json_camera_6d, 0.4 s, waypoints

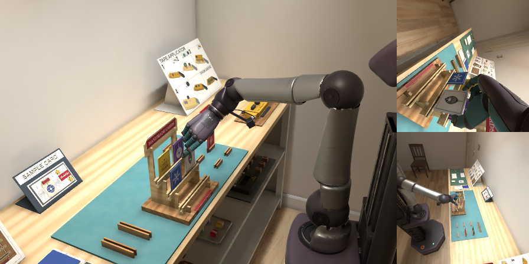R -26 55 1213, -50 61 62, -45 43 -78, 41, tips 16 8 124, 15 85 125, 6 43 68, -10 41 61, -22 40 55. Base. Camera 796, -2 -88 -47
{"arm": {"position": [-0.026, 0.055, 1.213], "rotation": [0.743, 0.666, -0.059, -0.450, 0.432, -0.782], "gripper": 0.041, "thumb": [0.016, 0.008, 0.124], "index": [0.015, 0.085, 0.125], "middle": [0.006, 0.043, 0.068], "ring": [-0.010, 0.041, 0.061], "little": [-0.022, 0.040, 0.055]}, "base": [0.000, 0.000, 0.000]}

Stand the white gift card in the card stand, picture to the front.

{"arm": {"position": [-0.026, 0.060, 1.218], "rotation": [0.747, 0.663, -0.054, -0.442, 0.434, -0.785], "gripper": 0.026, "thumb": [0.016, 0.012, 0.124], "index": [0.015, 0.081, 0.125], "middle": [0.006, 0.043, 0.068], "ring": [-0.010, 0.041, 0.061], "little": [-0.021, 0.040, 0.055]}, "base": [0.000, 0.000, 0.000]}
